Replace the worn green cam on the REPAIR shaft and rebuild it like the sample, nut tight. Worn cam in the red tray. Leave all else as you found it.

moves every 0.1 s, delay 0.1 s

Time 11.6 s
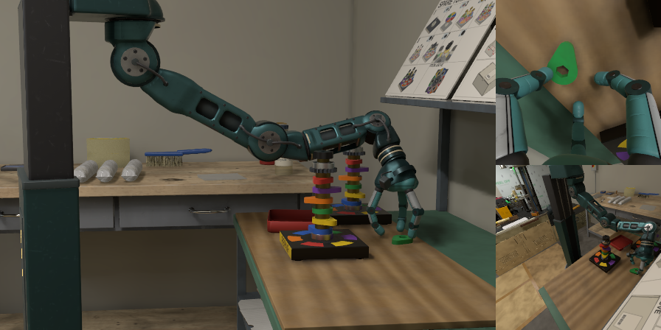C507 R588582616502600499449502586061t500452652i530517653m470517652e511531623

Rt500512500
Rt500502499i497499499m502499499
Rt500510498i488493496m512493496
Rt500524493i472484486m528484486
Rt500539485i460477472m540477472
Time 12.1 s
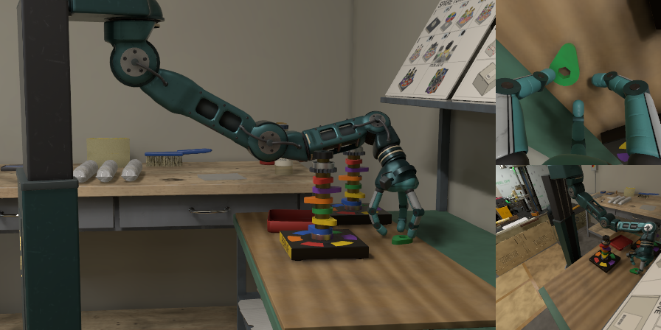C507 R588582615503600498449503586048t500456652i523513650m477513650e511532623

Rt500540482i466480472m534480472
R496504504t500485507i526515511m474515511
R498494502i527516512m472516512
R497486500t500472512
R496481497t500480505
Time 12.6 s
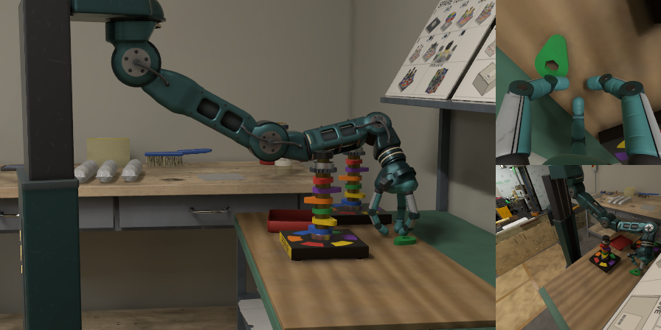C507 R587583618500600500448500586042t500470651i525514651m475514651e511531623

R499478493t500494501
R502483485t500501499m499501500
R502497484t500504499
R501514491m501500500
R499523499t500504500i498499500m503498501
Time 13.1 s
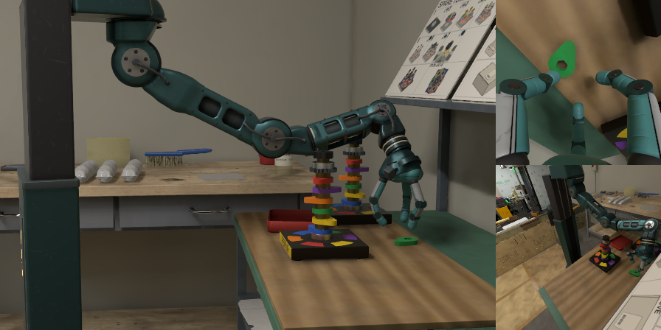C507 R589577612500600501449499586058t500462653i532519653m468519652e513529620

R498521501t500508498i490494497m509495498
R497514502t500502500i498499500m501500500
R495512503t500505499i493496498m507496498
Rt500499501i503502501m497501501
Rt500499502
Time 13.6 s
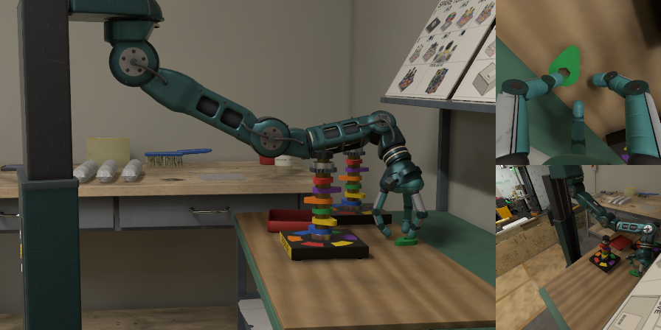C507 R590582611502600499449502586046t500467651i526515651m474515651e513529620

hold
R495509504t500495502i504502500m496502500
R495505504t500494502i503502500
R495498504t500494502m498501500
R496487502
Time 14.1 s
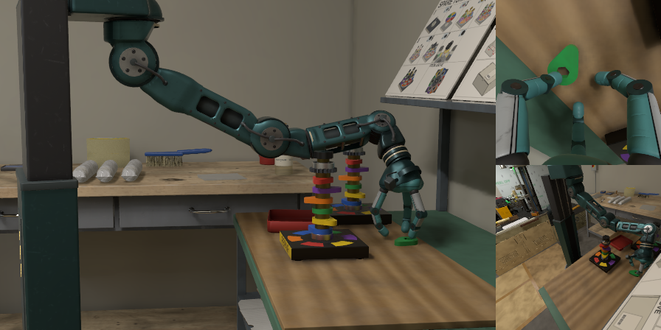C507 R589582612502600499449501586055t500464652i531518652m469518652e513529621

R498480498501501501500t500497501
R501483490501504500500t500501499
R500496486500505500500t500502499
R499513489500504500500
R498523494t500502499
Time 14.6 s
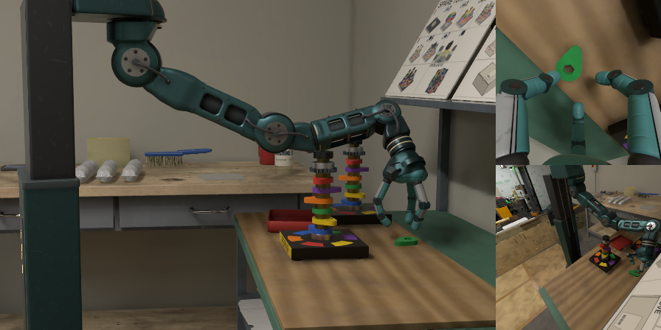C507 R591577609500600500453500588057t500462653i532518652m469518652e515526619

R496521498t500508498i492495498m508495498
R496513501t500502500i499500500m501499500
R494510504t500504500i494496499m507496499
Rt500513497i484491494m516491494
Rt500519494i477487490m523487490
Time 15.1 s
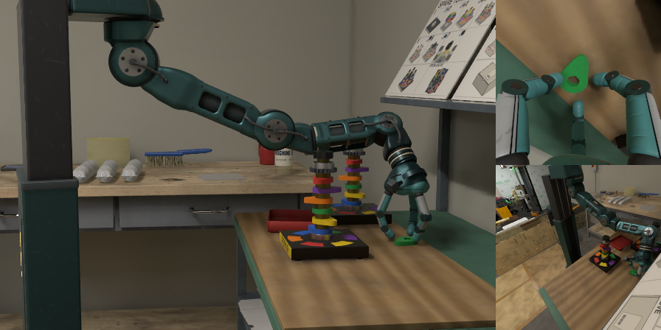C507 R591583607502600499454502589046t500467651i527515651m474515651e515525619

Rt500497502i506503502m493504502
R494508505t500495503i509505503
R494504505t500491503i513507503m481511506
R494498504t500491503i507504502
R495487502t500492502i502501500
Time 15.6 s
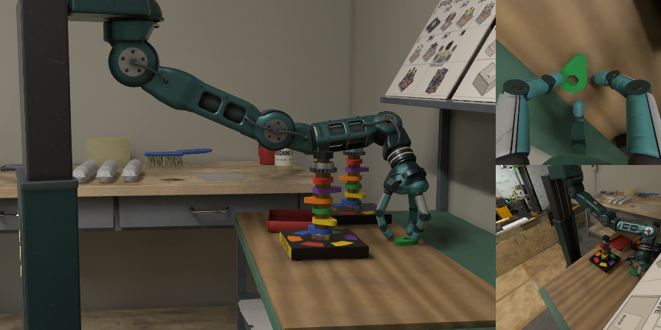C507 R591582608501600499454501589053t500465652i532518653m471517652e515525619

R496477500501501501500
R496489498501502500500t500501499
R495510496501502500500t500506499i498499500m501499501
R494520495t500509497i493496498m507496498
R496519497500501500500t500503499i499499500m501499500
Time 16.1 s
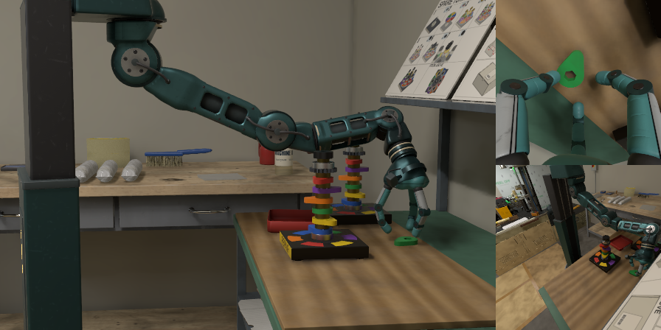C507 R591581608500600500456500590056t500463653i531518653m469518653e515525618

R496512500t500501500i499500500
R494509504m498501501
Rt500496503
Rt500495503
Rt500492503i503502500m498501500
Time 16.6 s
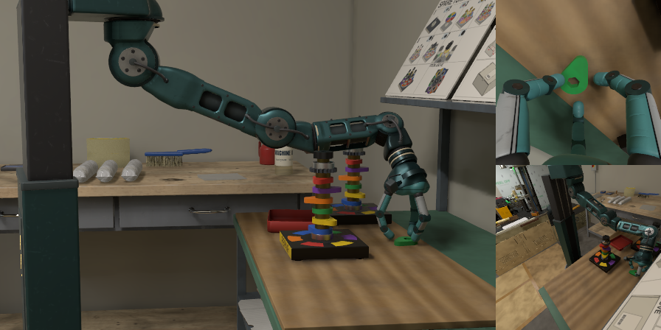C507 R591583607501600499457501590049t500469651i529517652m470517652e516523619

R494504503t500491503
R494498503t500490503i502501500
R495487501t500491502
R496477499
R496489497t500501499
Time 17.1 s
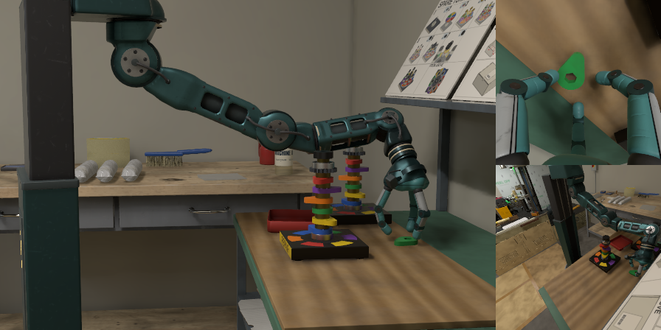C507 R591579608500600499457500590059t500459654i532518652m469518652e515525619

R494510495501501499500t500506499i498499500m502499500
R494521495t500507498i496498499m504497499
R496520497500500500500t500515496i485491495m516491495
R496512500t500504499i497498499m503498499
Rt500499501i503502501m497502501
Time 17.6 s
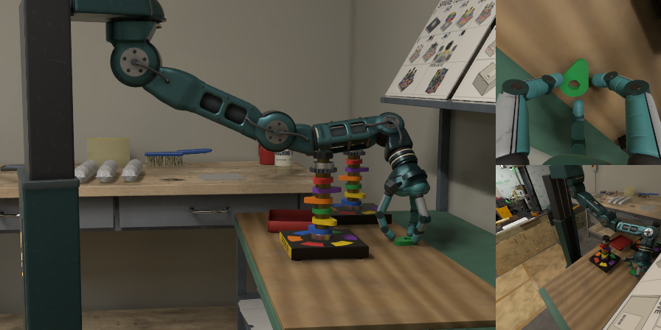C507 R591583606501600500457501590040t500469651i524514650m477513650e515525618

R494507505t500496502i507504503
hold
Rt500498502i502501501
Rt500497501i503502501m496502501
R496498504m495503501
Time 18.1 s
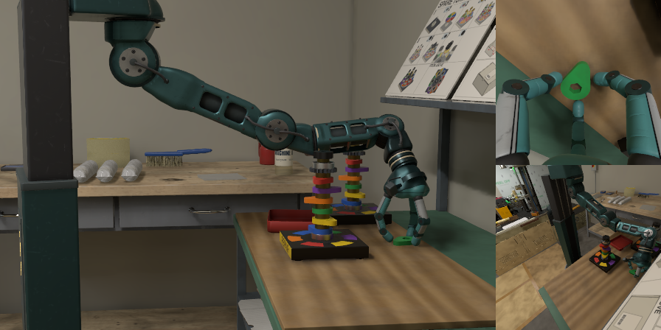C507 R590584606500600500457500590051t500465653i529517652m472516652e515524618

R496492503t500497500i504502501m496502501
R497481502i502501500
R497474501t500501500m500500499
R496488501t500501500i499500500m501500500
R496510500500501500500t500503500i497499500m503498500
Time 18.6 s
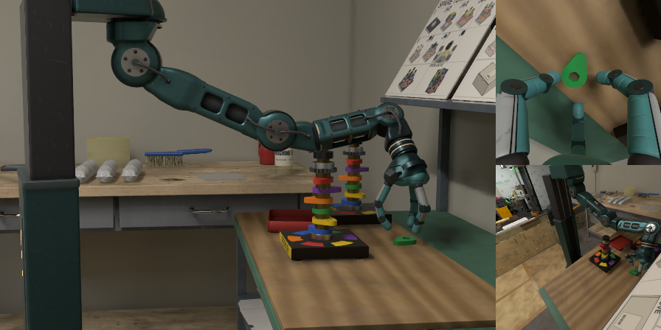C507 R591577608500600500457500590058t500463653i532519653m468519652e515525618

R496522498t500506498i493496498m506496498
R496519498t500502500i498499500m502499500
R495512500
hold
hold
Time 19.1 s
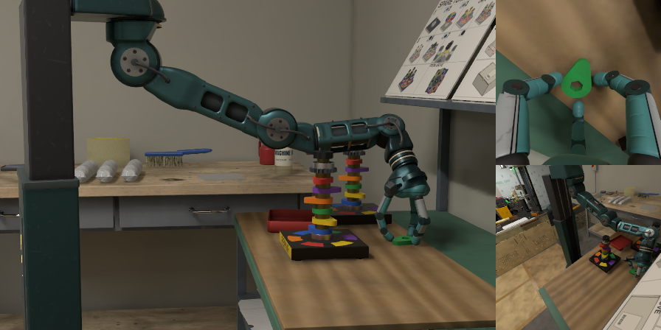C507 R591584607500600500458500591051t500465653i529517652m471517652e516524618

hold
R496501497
R496499494t500501500
R496499494t500506499m504498500
Rt500506500
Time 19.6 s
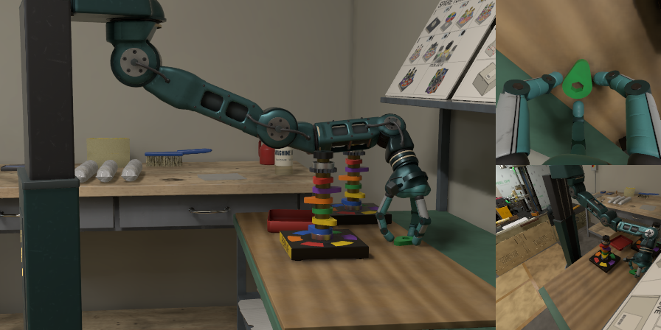C507 R591584606500600500458500591051t500466653i530517653m471517653e516523618

R495499497t500506500i499500500
Rt500499500m504498500
Rm504498500
Rm504498500
Rt500505498i494497498m504497498
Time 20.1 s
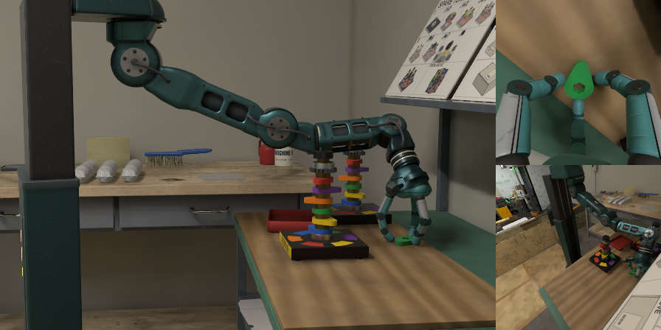C507 R591584605500600500458500591046t500469653i530517653m476514653e516523617

Rt500515495i483490493m515492493
Rt500523491i473485487m524486486
Rt500524490i471483485m527485484
R492493500t500524489
R488483500m524486485
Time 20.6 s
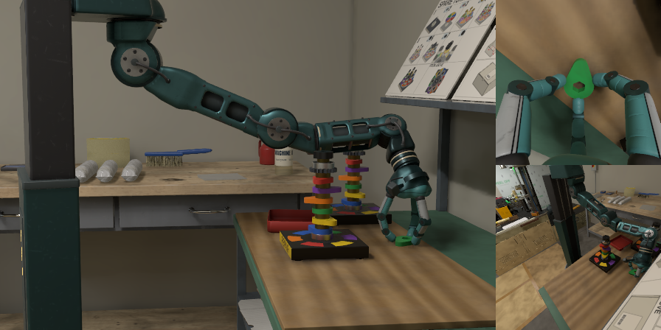C507 R591584605500600500458500591038t500471652i527516652m480511651e516523617

R484478500
R481477500
R484482500
R491491500
hold
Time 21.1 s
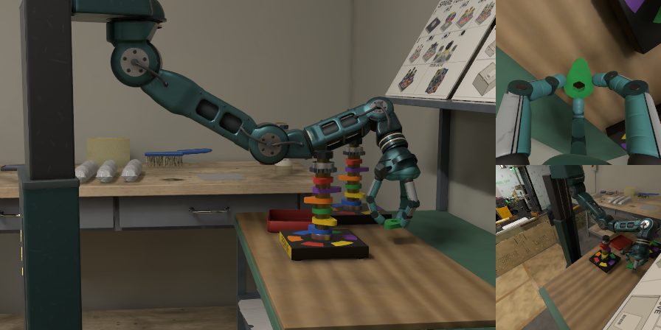C507 R585574605500600500458500591038t500471652i527516652m481511651e511532617

hold
R498500500
R497498500
R497493500e504488501
R498487500e504481501
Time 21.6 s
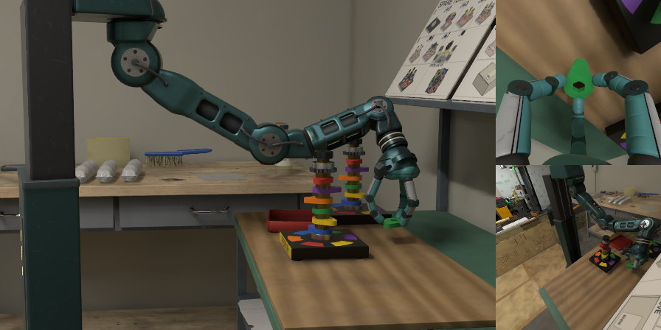C507 R585573606500600500458500591038t500471652i527516652m481511651e511532617

R498482500e504476501
R497478500e504474501
R497477500e504473501
R497479500e504473501
R497480500i473483486m523486487e504473501
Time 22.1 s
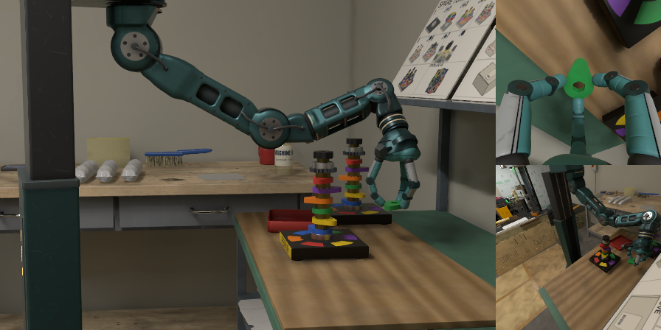C507 R585563606500600500458500591038t500471652i527516652m481511651e512523617

R497480500e504473501
R498479500e504473501
R498481500e504474501
R497482500e504475501
R497482500e503475501
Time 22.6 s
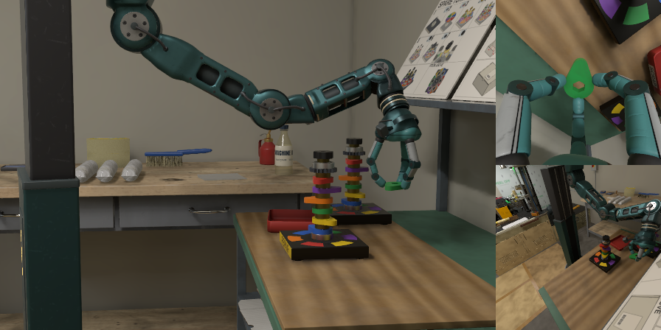C507 R585552606500600500458500591038t500471652i527516652m480511651e512513617

R497481500e504474501
R497482500e504474501
R497480500e504473501
R497479500t500525489i473483486e504473501
R498480500i473483486e504473501
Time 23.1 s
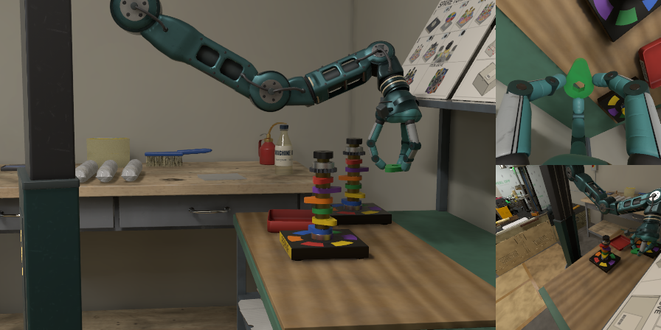C507 R585541606500600500458500591038t500471652i527516652m480511651e511503617

R498482500i473483486e504474501
R497482500i473483486e504475501
R497485499i473483486m523486487e503476501
R497491499i473483486e503478501
R497497500i473483486m523486487
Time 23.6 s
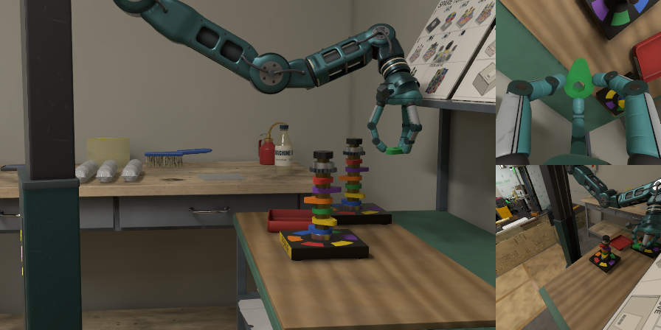C507 R585533605500600500458500591038t500471652i527516652m480511651e511493617

Ri473483485m523486486
Ri473483485m523486486
Ri473483486m522486487
Ri473483486m522486487
R497499497501501499500i473483486m522486487
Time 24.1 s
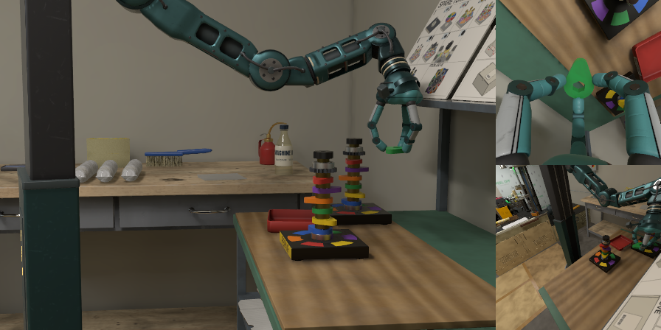C507 R585533606500600500458500591038t500471652i527516652m480511651e511491617

R497500491501505498500i473482486m522486487
R495503481502512498500i473482486m522486487
R492508466504521498500i473482486m522486487
R487514453505528497500i473482486m522486487
R481520447505532498500t500525488i473482485m522486486
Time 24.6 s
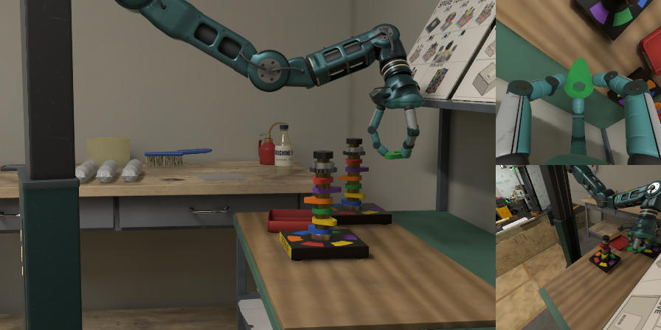C507 R583535595504600504480497598038t500471652i527516652m480511651e511492612

R475524446504533499500i473482485m522486486
R470526449502533500500i473482486m522486487
R465528454501531501500i473482485m522486487
R462530459500529501500i473482485m522486487
R460531463499528502500i473482485m522486487
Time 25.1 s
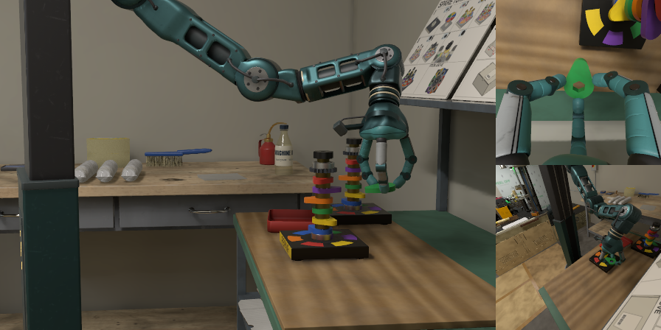C507 R569550567508599506540491591038t500471652i527516652m480511651e506496597

R457532468499527504500i473482485m522486487
R455532473499525505500i474482485m522486487
R456529480498522505500i474482485m522486487
R463523486498517504500i474482485m522486487
R475514492499511502500i474482485m522486487
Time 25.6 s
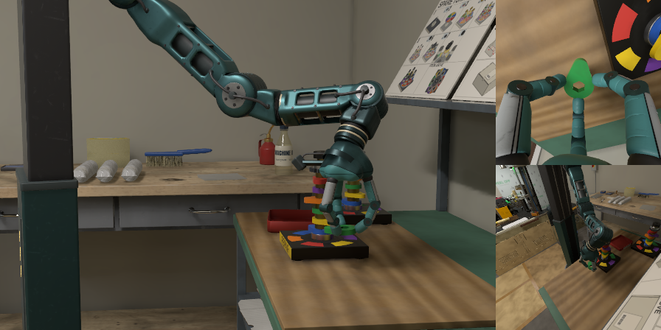C507 R547567551503600501577497564038t500471652i527516652m480511651e497504589

R484508496499506502500i474482485m522486487
R487506497499504502500i474482485m522486487
R488505497500504501500i474482485m522486487
Ri474482485m522486487
Ri474482485m522486487
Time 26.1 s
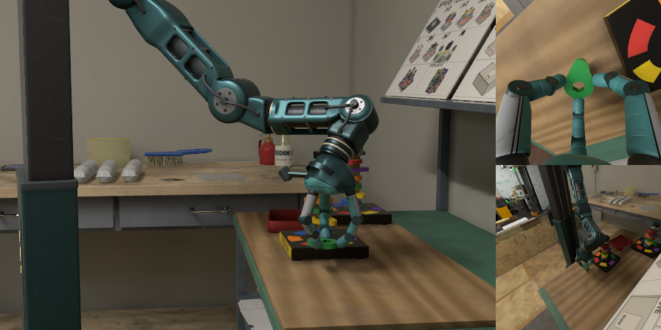C507 R539572548500600500584500554038t500471652i527516652m480511651e493507587

Ri474482485m522486487
Ri474482485m521486487
Ri474482485m521486487 B497500502
Ri474482485m521486487 B487500508
Ri474482485m521486487 B472500517
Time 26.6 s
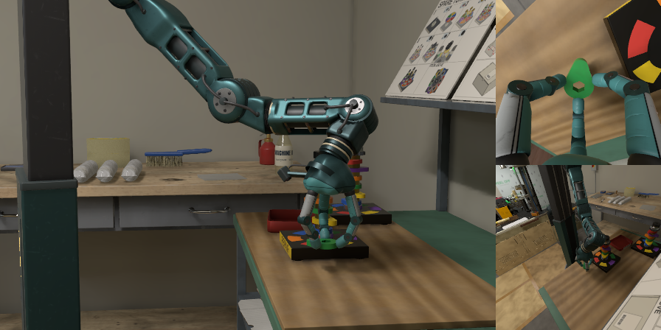C507 R539572548500600500584500555038t500471652i527516652m480511651e492507586

Ri474482485m521486487 B458499527
R491497496i474482485m521486487 B450498533
Ri474481486m521486488 B450498531
Ri474481486m521486488 B456499525
Ri474481486m521486488 B469499518
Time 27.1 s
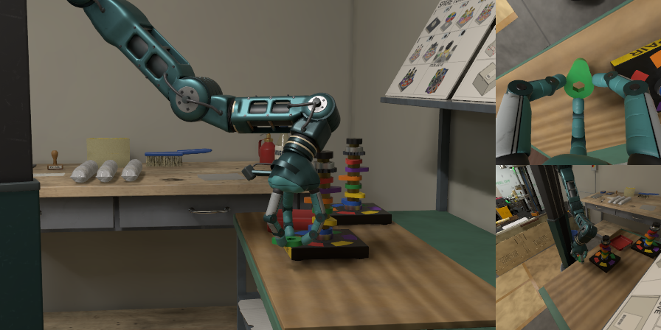C507 R521571550501600501578499563038t500471652i527516652m480511651e474507584

R503502503i474481486m521486488 B487500509
Ri474481486m521486488
Ri474481486m521486488
Ri474481486m521486488
Ri474481486m521486488
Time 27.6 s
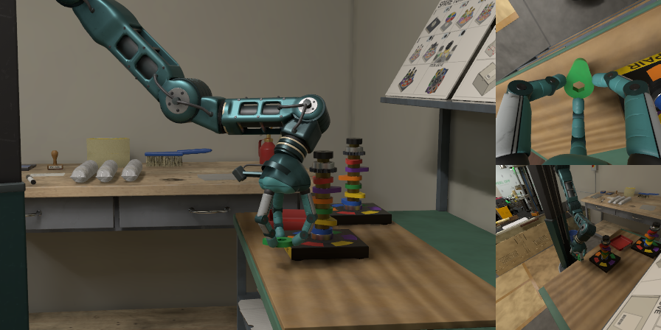C507 R519572552500600500576500565038t500471652i527516652m480511651e467507583

Ri474481486m521486488
Ri474481486m521485488
Ri474481486m521485488
Ri474481486m521485488
Ri474481486m521485488
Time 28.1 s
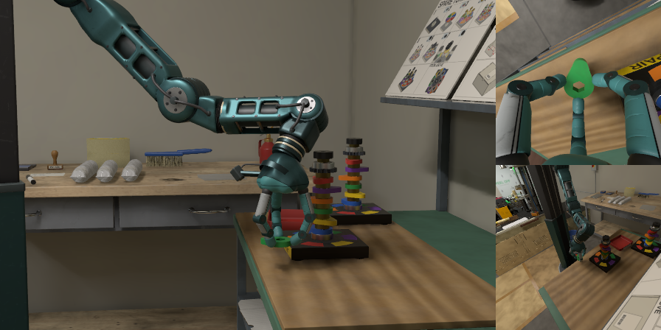C507 R518571551500600500576500564038t500471652i527516652m480511651e467507582

R497500500500499500500i474481486m521485488
R497506499500489500500i474481486m521485488
R498515500500477500500i474481486m521485488
R500519502500473500500i474481486m521485488
R501520503500475500500i474481486m521485488
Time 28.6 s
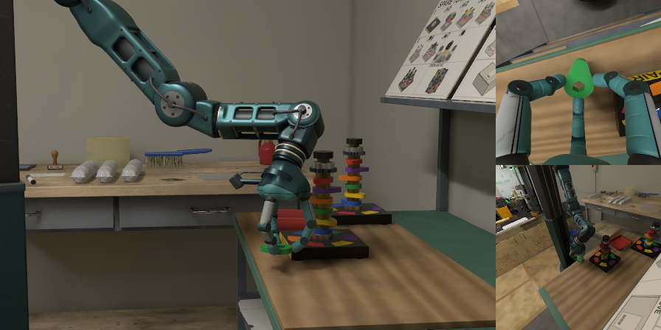C507 R518576551500600500560500580038t500471652i527516652m480511651e465509584

R500518501500484499500i474481486m521485488
R498516500t500521491i479484490m517488491
R498509499t500508497i492494497m507495497
R498502499499500500500t500499500i501500500m499500500
R498499500t500499500
